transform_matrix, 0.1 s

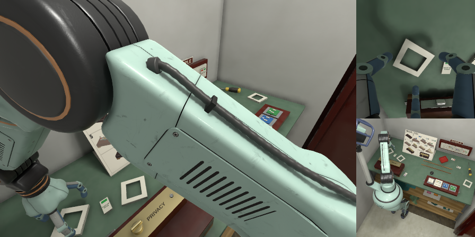R 459 331 55, 1 0 -100, -50 -87 0, 108, tips 0 -62 147, 54 31 147, -53 31 147. Base. Camera 65 182 547, 65 -48 -60, -63 -77 -6
matrix: 0.866 -0.499 0.006 0.459 -0.499 -0.866 -0.003 0.331 0.006 0.000 -1.000 0.055; gripper: 0.108; thumb: 0.000 -0.062 0.147; index: 0.054 0.031 0.147; middle: -0.053 0.031 0.147
base: 0.000 0.000 0.000

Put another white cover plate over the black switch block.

matrix: 0.865 -0.502 0.008 0.460 -0.502 -0.865 0.002 0.336 0.006 -0.006 -1.000 0.038; index: 0.053 0.031 0.147; middle: -0.054 0.031 0.147
